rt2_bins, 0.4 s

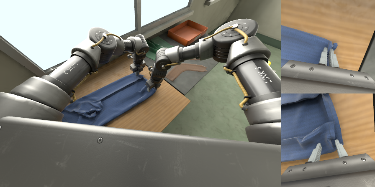R 502 -37 29, 8 10 -99, 66 -75 -2, 45. L 646 87 18, 9 7 -99, 66 -75 0, 7. Base. Head 6 60. Camera 115 6 618, 49 5 -87, 10 -99 0

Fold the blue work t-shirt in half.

0 133 122 133 132 133 129 123 128 128 128 128 128 128 239 128 128 128 128 128
